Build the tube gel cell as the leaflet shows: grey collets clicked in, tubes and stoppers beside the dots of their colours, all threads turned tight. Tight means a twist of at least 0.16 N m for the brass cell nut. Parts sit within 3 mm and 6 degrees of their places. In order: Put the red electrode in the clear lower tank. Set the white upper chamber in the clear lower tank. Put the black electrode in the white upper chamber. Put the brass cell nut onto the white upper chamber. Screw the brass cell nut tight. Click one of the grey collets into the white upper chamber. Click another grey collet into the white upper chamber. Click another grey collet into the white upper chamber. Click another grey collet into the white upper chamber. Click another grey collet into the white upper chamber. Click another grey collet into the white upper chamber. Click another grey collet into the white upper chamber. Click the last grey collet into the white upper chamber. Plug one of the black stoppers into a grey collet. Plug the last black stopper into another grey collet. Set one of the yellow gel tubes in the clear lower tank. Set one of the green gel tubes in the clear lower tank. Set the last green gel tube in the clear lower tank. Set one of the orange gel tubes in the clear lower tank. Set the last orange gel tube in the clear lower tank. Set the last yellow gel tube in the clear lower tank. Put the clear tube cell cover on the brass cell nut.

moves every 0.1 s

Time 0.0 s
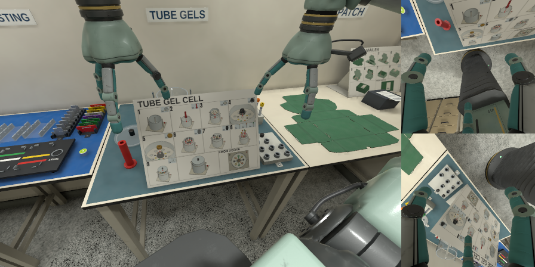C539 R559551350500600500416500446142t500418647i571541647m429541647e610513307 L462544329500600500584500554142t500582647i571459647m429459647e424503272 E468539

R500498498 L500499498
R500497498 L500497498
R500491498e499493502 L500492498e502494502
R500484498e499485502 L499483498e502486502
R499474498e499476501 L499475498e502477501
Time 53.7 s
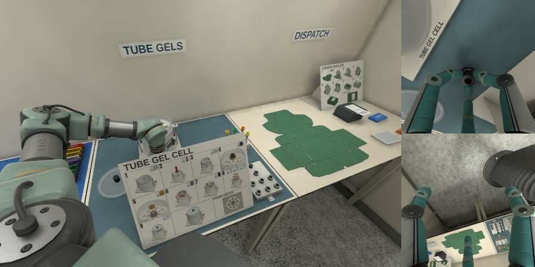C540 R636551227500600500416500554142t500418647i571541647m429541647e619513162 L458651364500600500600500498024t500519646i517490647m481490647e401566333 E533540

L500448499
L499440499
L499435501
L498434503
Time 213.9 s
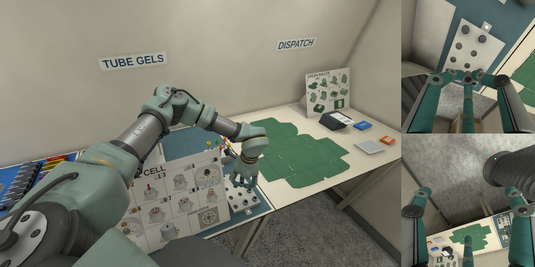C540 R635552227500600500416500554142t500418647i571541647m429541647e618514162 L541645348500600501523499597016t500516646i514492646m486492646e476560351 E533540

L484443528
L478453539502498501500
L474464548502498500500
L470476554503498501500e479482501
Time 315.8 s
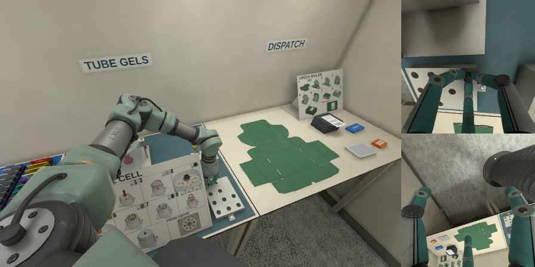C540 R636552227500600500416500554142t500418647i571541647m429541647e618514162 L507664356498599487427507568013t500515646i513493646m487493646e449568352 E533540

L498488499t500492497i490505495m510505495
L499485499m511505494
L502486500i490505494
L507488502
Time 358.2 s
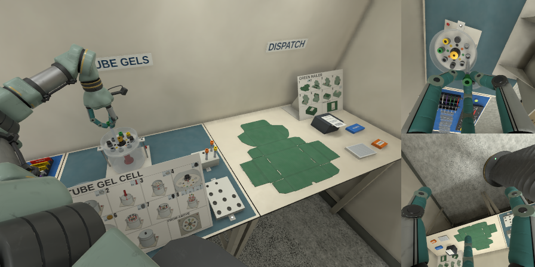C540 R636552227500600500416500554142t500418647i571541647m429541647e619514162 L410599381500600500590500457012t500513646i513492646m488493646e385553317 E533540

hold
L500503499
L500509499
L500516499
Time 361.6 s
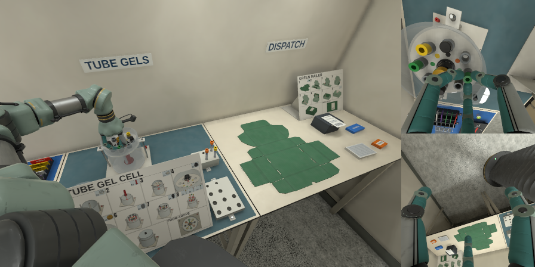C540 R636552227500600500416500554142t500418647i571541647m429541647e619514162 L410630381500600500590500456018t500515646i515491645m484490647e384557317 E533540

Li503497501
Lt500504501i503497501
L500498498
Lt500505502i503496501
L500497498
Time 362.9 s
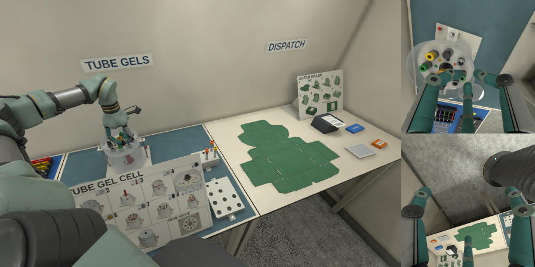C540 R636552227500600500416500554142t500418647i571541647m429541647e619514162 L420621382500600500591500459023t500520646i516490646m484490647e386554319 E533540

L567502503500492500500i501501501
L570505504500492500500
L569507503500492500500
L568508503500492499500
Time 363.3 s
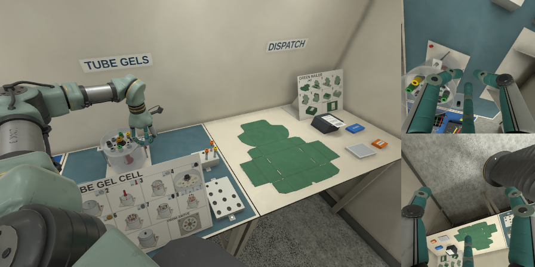C540 R636552227500600500416500554142t500418647i571541647m429541647e619514162 L440622384499600500594501467023t500520646i517490647m483491647e397551330 E533540

L568508503500492499500
L568508504501492499500
L568508504501492500500
L568509504501492500500
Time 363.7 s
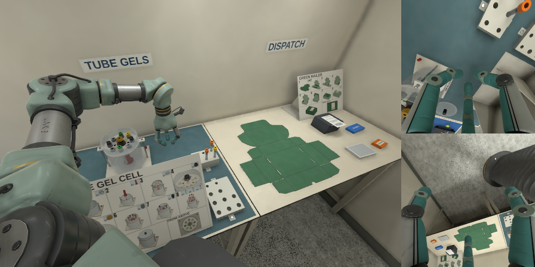C540 R636552227500600500416500554142t500418647i571541647m429541647e619514162 L467626386499600500597501478023t500520646i517490647m483491647e412550341 E533540

L568509504500492499500e557501526
L567509504500492499500
L566510504500492499500
L565512503501493500500
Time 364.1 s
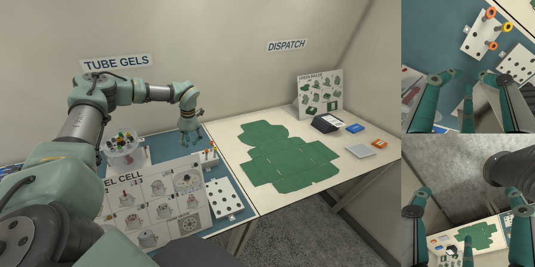C540 R636552227500600500416500554142t500418647i571541647m429541647e619514162 L490630387500600499599500487023t500520646i517490647m483491647e431551349 E533540

L558514503501494500500
L549515502501495500500
L532514502500496499500
L518512500
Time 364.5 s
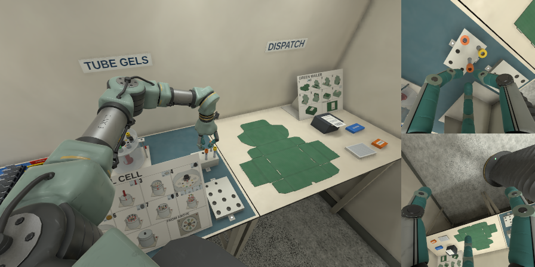C540 R635552227500600500416500554142t500418647i571541647m429541647e618514161 L505635388499600500600501493023t500520646i517490647m483491647e448555352 E533540

L506507500
hold
hold
hold
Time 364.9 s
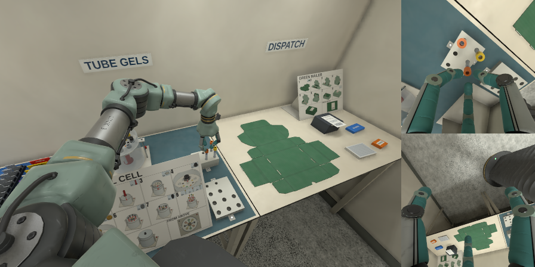C540 R636552227500600500416500554142t500418647i571541647m429541647e619514161 L507637389500600500600500493023t500520646i517490647m483491647e450556353 E533540

hold
hold
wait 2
L498499500
hold
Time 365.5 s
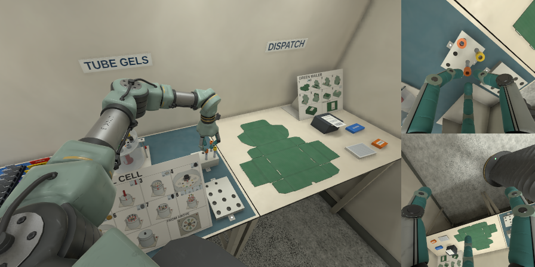C540 R636552227500600500416500554142t500418647i571541647m429541647e618514162 L507637389500600500600500493023t500520646i517490647m483491647e450556353 E533540

hold
hold
L499503499
L499508499
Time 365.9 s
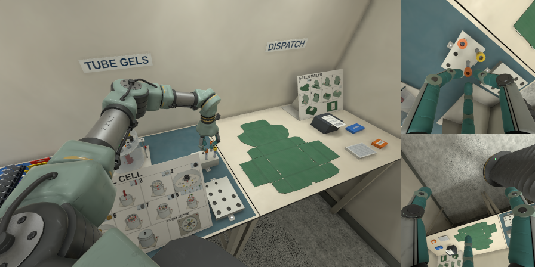C540 R636552227500600500416500554142t500418647i571541647m429541647e619514162 L507638389500600500600500493023t500520646i517490647m483491647e450556353 E533540

L498515499
L498518499501499500500
L498517499
L499512500
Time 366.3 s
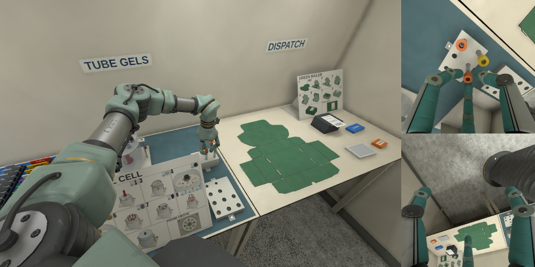C540 R636552227500600500416500554142t500418647i571541647m429541647e619514161 L506644389500600500600500494023t500520646i517490647m483491647e450560353 E533540

L499507500500500500500
hold
hold
Lt500496500i495502499m505502499
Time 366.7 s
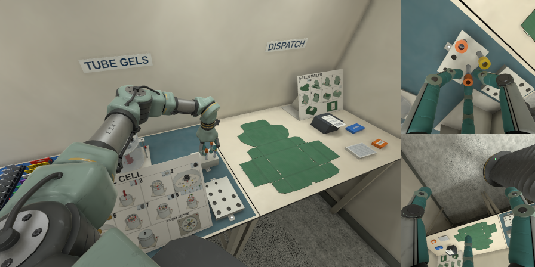C540 R636552227500600500416500554142t500418647i571541647m429541647e618514162 L506645389500600500600500494023t500520646i517490647m483491647e451561353 E533540

Li495503499
L498498499t500496500i495503500m505503500
Lt500495500i496502500m504502500
Lt500498499i498501499m502501499
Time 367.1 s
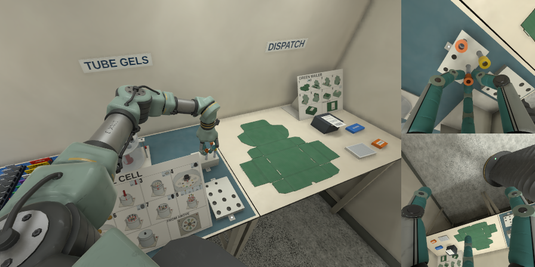C540 R636552227500600500416500554142t500418647i571541647m429541647e619514162 L506645389500600500600500494014t500515647i513492647m487492647e451561353 E533540

L499499499t500495497i493504495m507504495
Lt500491495i488507492m512507492
Lt500490495i487508492m513508492
L499498499i488507493m512507493
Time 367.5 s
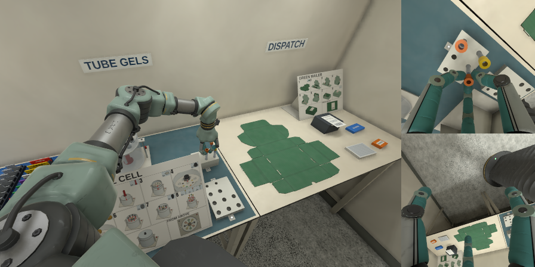C540 R636552227500600500416500554142t500418647i571541647m429541647e618514162 L506645389500600500600500494012t500515646i512493645m489493645e451561352 E533540

L499492499m511507494
L499483499
L498471499
L497461499
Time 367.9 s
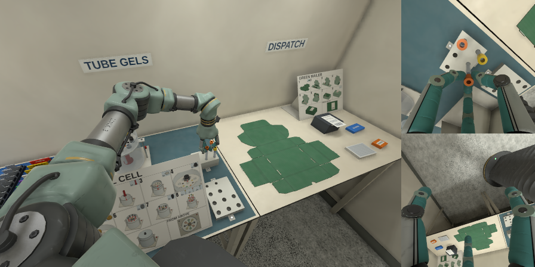C540 R636552227500600500416500554142t500418647i571541647m429541647e618514161 L506639389500600500600500494012t500515646i512493645m489493646e450558352 E533540

L493453499500499500500
L486450499500498500500
L470453499500496500500
L454458499500495500500
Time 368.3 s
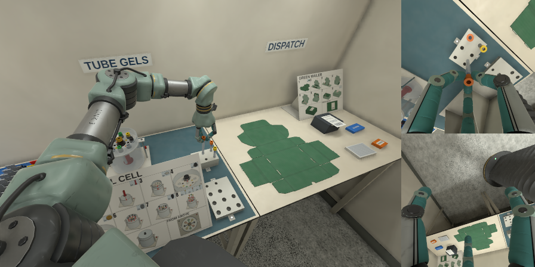C540 R635552227500600500416500554142t500418647i571541647m429541647e618514162 L500623389500600501600500497012t500515646i512493645m489493646e444549352 E533540

L442465499500493500500
L436470499499492500500
L434475499499492500500i489508494
L434477499499492500500
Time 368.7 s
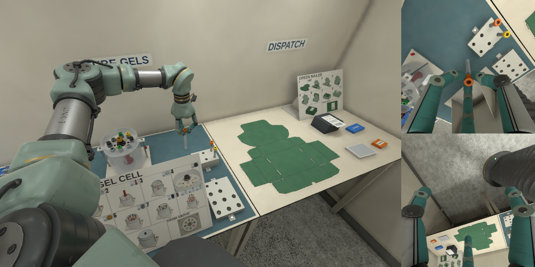C540 R636552227500600500416500554142t500418647i571541647m429541647e619514162 L480613389500600500600500506012t500515646i512493646m489493646e426544347 E533540

L434479499500492500500
L434479498500492501500
L434479498500492501500
L433479498500492501500
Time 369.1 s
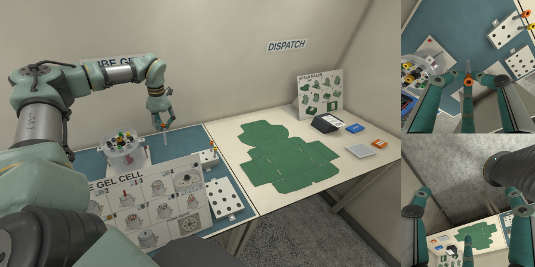C540 R636552227500600500416500554142t500418647i571541647m429541647e619514162 L457606388500600500599500515012t500515646i512493646m489493646e410543339 E533540

L433479498500491500500
L433480498500491500500
L433481498500491500500
L435483499500492501500m510508493
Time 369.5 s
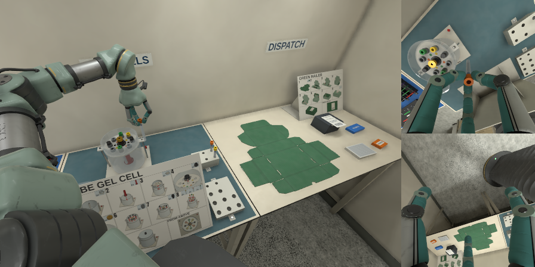C540 R636552227500600500416500554142t500418647i571541647m429541647e619514162 L434600388501600501597499525012t500515646i512493646m489493646e397544330 E533540

L441488499500493501500
L449493498500494501500
L464499498
L478503498500497500500
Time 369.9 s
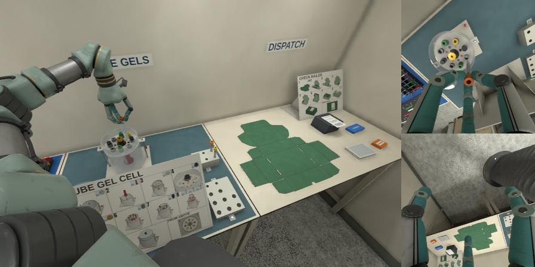C540 R636552227500600500416500554142t500418647i571541647m429541647e619514162 L418598388500600500595500532012t500515646i512493646m489493645e391548324 E533540

L490504499
hold
L500499499500500501500
hold
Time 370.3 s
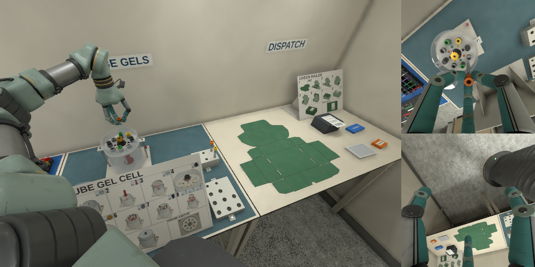C540 R636552227500600500416500554142t500418647i571541647m429541647e619514162 L416600388500600500595500533012t500515646i512493646m489493645e390549323 E533540

L500498498
L500499498
L500504499
L501509499
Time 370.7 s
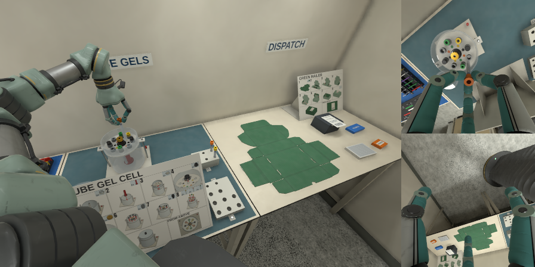C540 R636552227500600500416500554142t500418647i571541647m429541647e619514162 L416600388499600500595500533012t500515646i512493646m489493645e390548323 E533540

L501516500
L502519500t500490495m510508495
L501518499
L501513499
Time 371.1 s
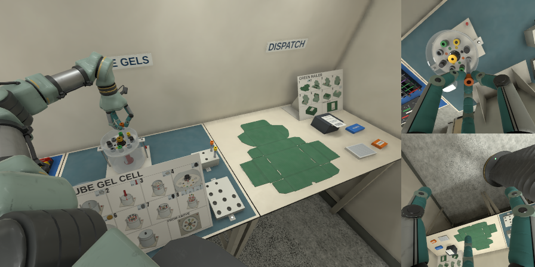C540 R636552227500600500416500554142t500418647i571541647m429541647e619514162 L417606388499600500595501533012t500515646i512493646m488494646e390550323 E533540

L500509498
L500506498
hold
L499504499i490508494m510508493
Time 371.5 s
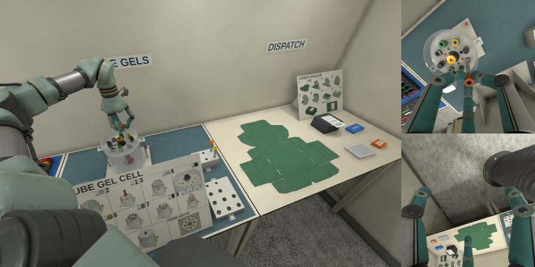C540 R636552227500600500416500554142t500418647i571541647m429541647e619514163 L417608388500600501595500533012t500515646i511494645m488494646e390550324 E533540

hold
L498504500
hold
hold
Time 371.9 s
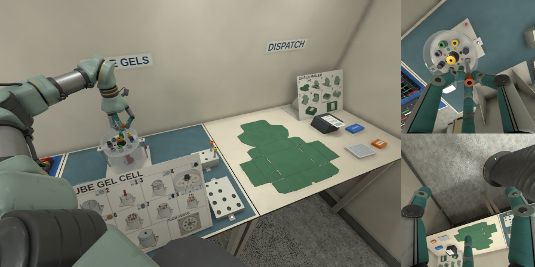C540 R636552227500600500416500554142t500418647i571541647m429541647e619514163 L417608389500600501595500532011t500515646i511494645m488494645e390550324 E533540

L497500498
L498496498
L498490499
L499485499
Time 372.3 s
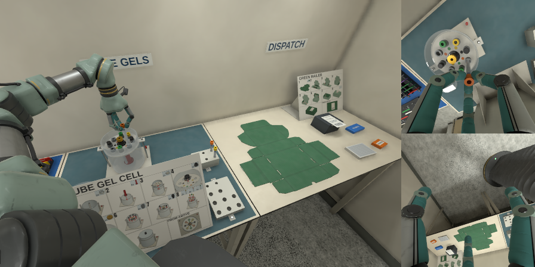C540 R636552227500600500416500554142t500418647i571541647m429541647e619514162 L417607388500600500595500533012t500515646i511494646m488494645e390550323 E533540

L499483499
L500486498
L500491498
Lt500489495i491508494m510507495
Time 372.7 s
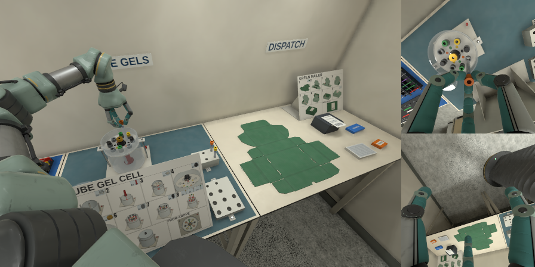C540 R636552227500600500416500554142t500418647i571541647m429541647e619514162 L417603388500600500595500533012t500515646i511494646m488494645e390549323 E533540

L500497499
hold
hold
hold
hold
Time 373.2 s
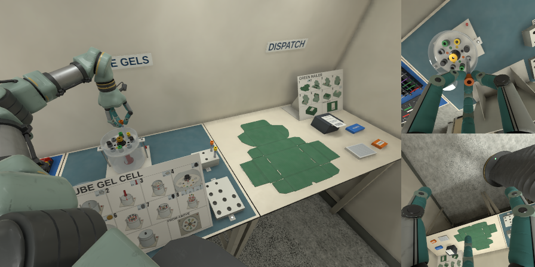C540 R636552227500600500416500554142t500418647i571541647m429541647e619514162 L417603388500600500595500533012t500515646i512494646m488494646e390549323 E533540

hold
L501498497
hold
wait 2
L499504498500500499500
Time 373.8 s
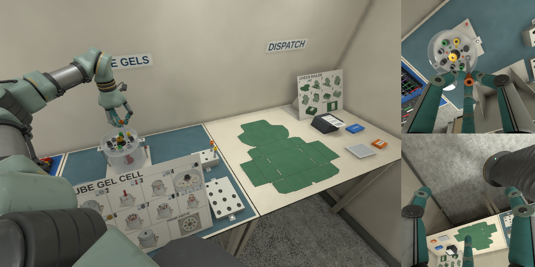C540 R636552227500600500416500554142t500418647i571541647m429541647e619514162 L417603388500600500595500533012t500515646i512494646m488494646e390549323 E533540

L499510496
L499514496
L500513496
L500510498
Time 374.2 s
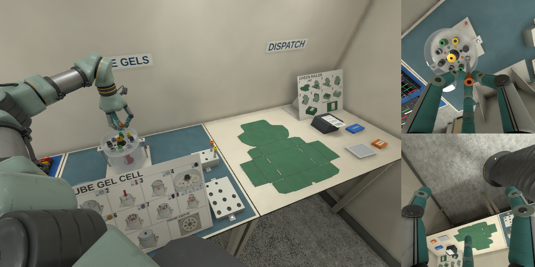C540 R636552227500600500416500554142t500418647i571541647m429541647e619514162 L417607387500600500595500533012t500515646i512494646m488494646e389551322 E533540

L500508498
hold
hold
hold
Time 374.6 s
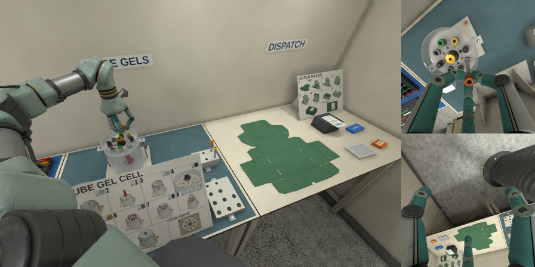C540 R636552227500600500416500554142t500418647i571541647m429541647e619514162 L417609387500600500595500533012t500515646i512494646m488494646e389551322 E533540

hold
L499504499
L499512499
L498524498
L498533498
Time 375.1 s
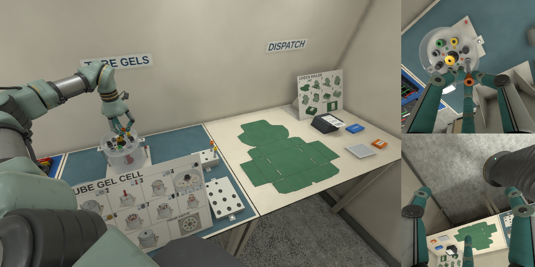C540 R636552227500600500416500554142t500418647i571541647m429541647e619514162 L417613387500600500595500533012t500515646i512494646m488494646e389552322 E533540

L498538498
L499537499
L499529499
L499521499
